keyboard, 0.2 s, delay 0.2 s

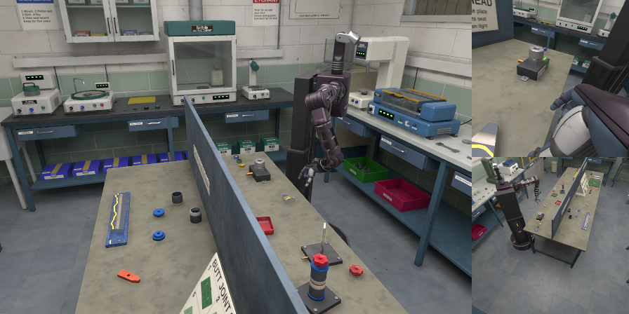R 318 735 1390, -47 87 -12, -24 0 97, 46, tips 12 -1 105, 12 78 106, 5 37 62, -8 34 55, -18 33 50. Base. Camera 812, 0 40 92, 100 1 0

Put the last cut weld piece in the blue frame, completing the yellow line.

> a18 f12 s12 q4
